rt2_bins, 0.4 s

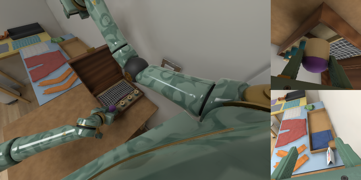R 716 -26 477, 84 25 -48, 28 -96 0, 73. L 367 -1 98, 47 -48 -74, 71 70 0, 48. Base. Camera 112 -32 620, 51 -25 -82, -45 -89 0

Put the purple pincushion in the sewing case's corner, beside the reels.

0 128 128 128 128 128 128 86 131 131 122 128 128 125 148 128 128 128
